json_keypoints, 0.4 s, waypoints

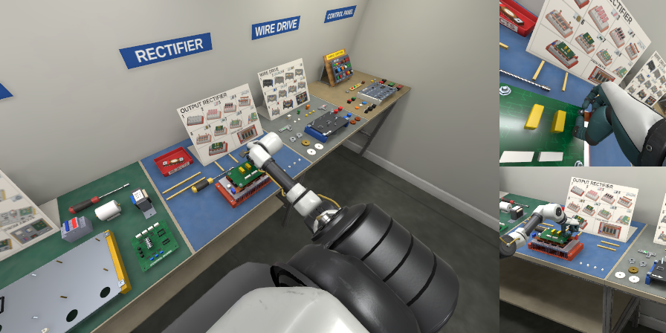R 503 -451 81, 7 -3 -100, 96 -27 8, 10, tips 19 28 107, 18 61 108, 6 45 62, -10 43 56, -22 41 51. Base. Head -40 48. Camera 51 -56 699, 51 -43 -74, -64 -77 0
{"arm": {"points": [494.1, -447.2, 200.2, 488.6, -446.7, 79.4, 517.2, -454.8, 81.7], "thumb": [19.0, 28.1, 106.8], "index": [17.9, 60.8, 108.0], "middle": [6.1, 44.9, 62.2], "ring": [-10.1, 43.1, 55.9], "little": [-21.8, 41.4, 50.9]}, "base": [0.0, 0.0, 0.000], "head": [-0.696, 0.835]}

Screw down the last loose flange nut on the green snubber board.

{"arm": {"points": [495.8, -452.6, 198.3, 492.6, -454.0, 77.6, 517.8, -443.5, 79.9], "thumb": [18.0, 31.1, 106.8], "index": [18.0, 62.8, 108.0], "middle": [6.1, 43.9, 67.2], "ring": [-10.1, 43.1, 58.9], "little": [-20.8, 39.4, 52.9]}}
